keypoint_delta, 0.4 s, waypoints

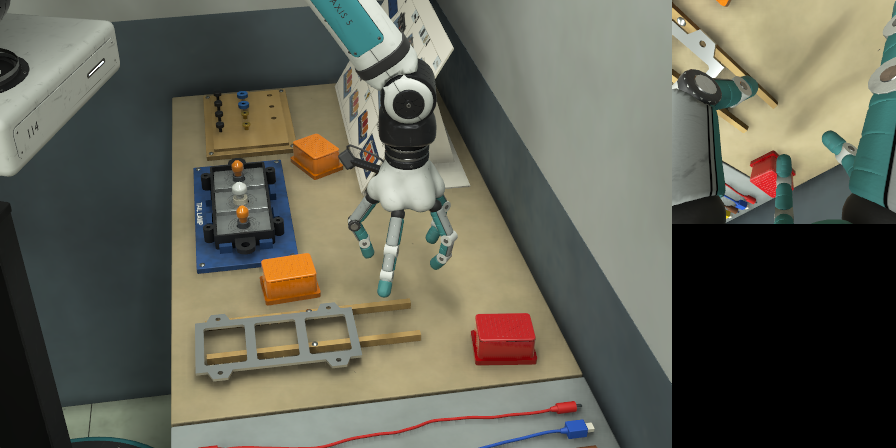R 76 809 1114, 0 100 1, 100 0 2, 86, tips 0 -52 147, 112 -37 129, 30 41 147, -30 41 147, -112 -37 130. Base. Camera 901, -2 57 82, 100 3 0

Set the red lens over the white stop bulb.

R619512394492501500511499495t500495500i501500499m503504500r497504500l499500499 B500500500
